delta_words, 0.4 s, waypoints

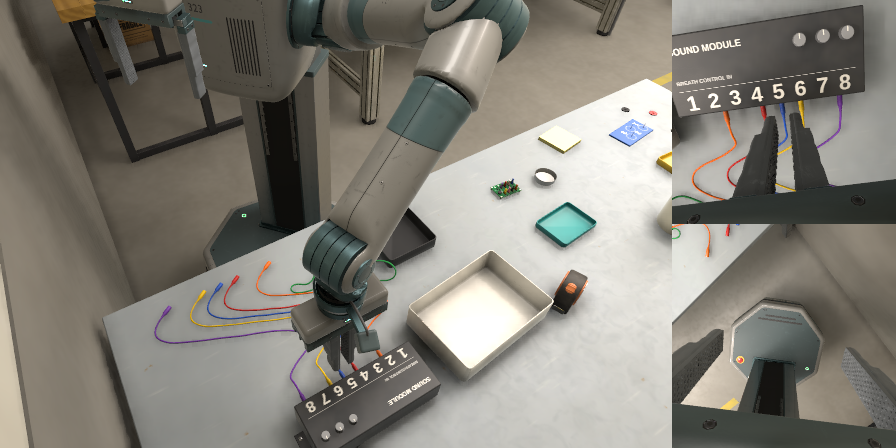R -307 461 750, 0 100 0, -95 0 32, 128. L 1 710 353, 0 100 0, -86 0 -51, 14. Camera 793, -1 74 67, 100 1 0

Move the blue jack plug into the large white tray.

R right 0 tipaway 0 L right 1 down 55 away 1
